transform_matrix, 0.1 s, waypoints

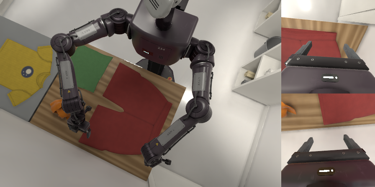R 692 -231 1021, 52 -2 -85, 3 100 0, 105. L 639 203 968, 0 0 -100, 100 -4 0, 110. Base. Camera 521 82 2011, -18 -7 -98, -39 92 0
right matrix: -0.852 0.031 0.523 0.692 0.025 1.000 -0.018 -0.231 -0.523 -0.002 -0.852 1.021; gripper: 0.105
left matrix: 0.036 0.999 -0.001 0.639 0.999 -0.036 -0.001 0.203 -0.001 -0.001 -1.000 0.968; gripper: 0.110
base: 0.000 0.000 0.000

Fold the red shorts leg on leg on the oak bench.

right matrix: -0.846 0.038 0.531 0.724 0.033 0.999 -0.019 -0.230 -0.532 0.001 -0.847 0.970; gripper: 0.053
left matrix: 0.043 0.999 -0.003 0.645 0.999 -0.043 -0.005 0.202 -0.006 -0.002 -1.000 0.944; gripper: 0.053
base: 0.000 0.000 -0.001
